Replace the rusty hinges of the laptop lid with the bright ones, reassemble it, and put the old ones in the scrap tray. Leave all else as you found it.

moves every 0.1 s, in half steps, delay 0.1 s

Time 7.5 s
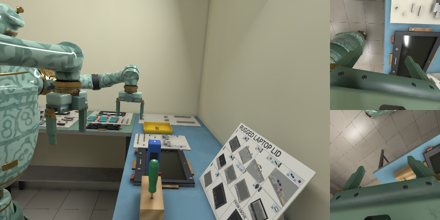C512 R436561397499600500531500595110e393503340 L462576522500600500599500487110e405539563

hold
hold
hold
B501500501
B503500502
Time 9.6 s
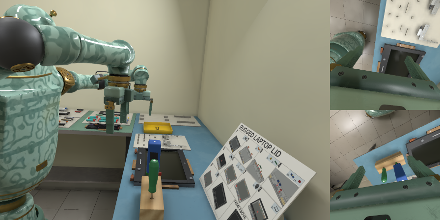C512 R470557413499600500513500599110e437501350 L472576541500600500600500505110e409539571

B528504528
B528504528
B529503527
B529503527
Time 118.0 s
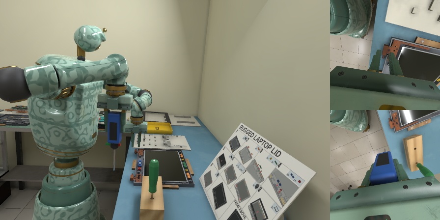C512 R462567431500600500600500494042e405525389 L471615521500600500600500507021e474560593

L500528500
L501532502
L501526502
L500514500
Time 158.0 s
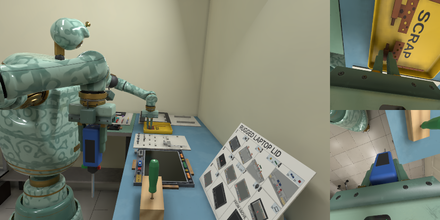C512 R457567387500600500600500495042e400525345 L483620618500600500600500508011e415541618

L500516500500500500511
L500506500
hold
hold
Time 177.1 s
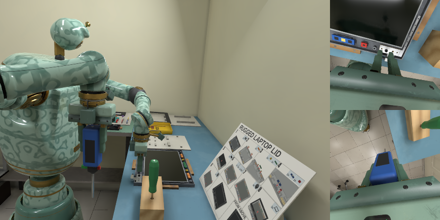C512 R456567387500600500600500495042e400525345 L483614460498600499512500401016e470549529

L494464595498468509500
L492484604498468509500
L492496609497468511500
L492498609497468511500
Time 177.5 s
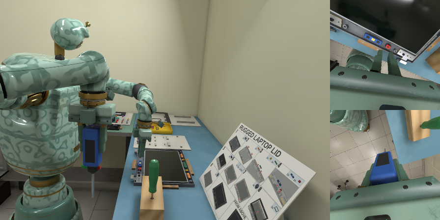C512 R457567387500600500600500495042e400526345 L482608480493600496535499406016e471546549

L493500608496468509500
L493500608496468509500
L493500608496468509500
L493502608495468510500
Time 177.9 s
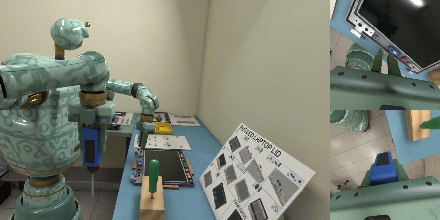C512 R456567387500600500600500495042e400526345 L481607502488599491556499417016e465548573

L493500608494468508500
L493500608494468508500
L495500605494468508500
L495500605493468506500
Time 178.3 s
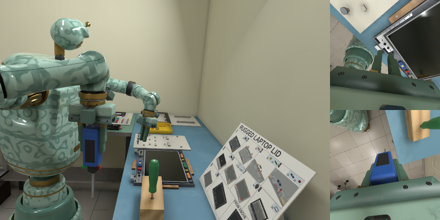C512 R456567387500600500600500495042e400526345 L480607525485597483574499433016e452549593

L495500605493468506500
L495498605493468506500
L497498605493468504500
L497500605493468504500
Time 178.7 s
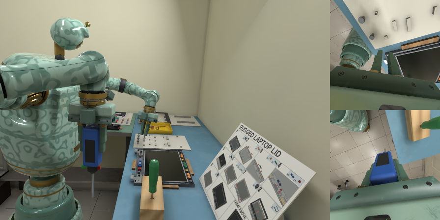C512 R456567387500600500600500495042e400526345 L479607548486596474588500453016e435547608

L497502605491468505500
L496508603491468505500
L497522590492470502500
L498538573494474502500
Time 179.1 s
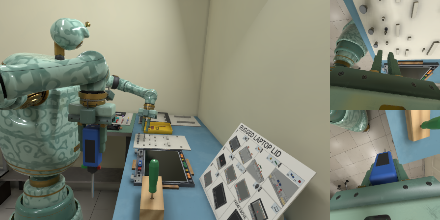C512 R456567387500600500600500495042e400526345 L479609570491593465597500475016e420543616

L499548542496484501500
L500544515498492501500
L498528501
hold
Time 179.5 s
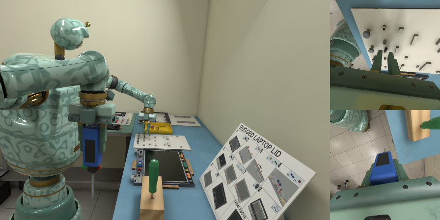C512 R457567387500600500600500495042e400526345 L479618577494592461599500485016e416544617

hold
hold
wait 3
L499498498
hold
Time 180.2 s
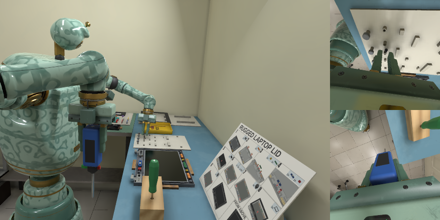C512 R456567387500600500600500495042e400525345 L479618577494592461599500485016e416544617

hold
hold
L501510502
L502520501
L502522501
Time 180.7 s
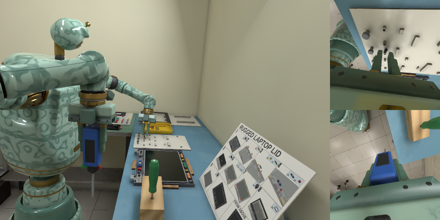C512 R456567387500600500600500495042e400525345 L479619577494592461599500485016e417544617

L500518500
hold
hold
L500500500500500500485
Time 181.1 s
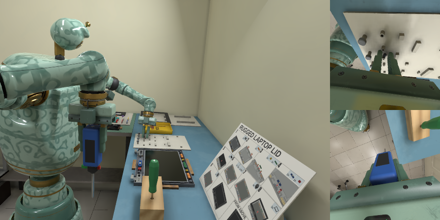C512 R456567387500600500600500495042e400526345 L479623577494592461599500485016e418546616

hold
hold
hold
L498500501
hold
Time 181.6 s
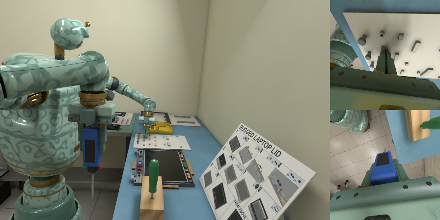C512 R456567387500600500600500495042e400525345 L479623577494592461599500485002e418546616

hold
L498474501
L501450502502498499500
L505448503512492499500
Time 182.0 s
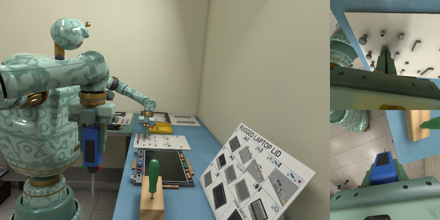C512 R457567387500600500600500495042e400526345 L479621577494592461599500485002e417545616

L509460502522486498500
L519470501529482498500
L527476499532480497500
L530484498533480499500
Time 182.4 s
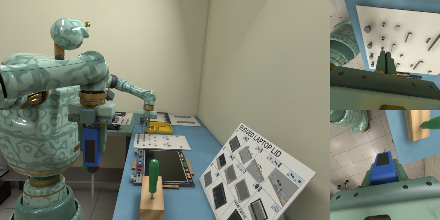C512 R456567387500600500600500495042e400525345 L481612578498597474600500494003e417542617

L530488498534480501500e547502482
L532492497532480501500
L532494495532480501500
L530498496533480505500
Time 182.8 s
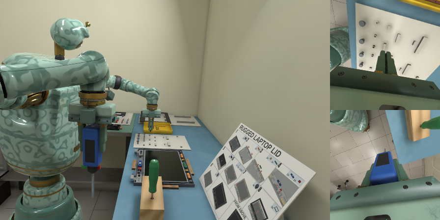C512 R456567387500600500600500495042e400525345 L488609577500600498600500509003e426543613

L530496496533480505500
L530496496533480505500
L530498496533480507500
L529500494532480510500
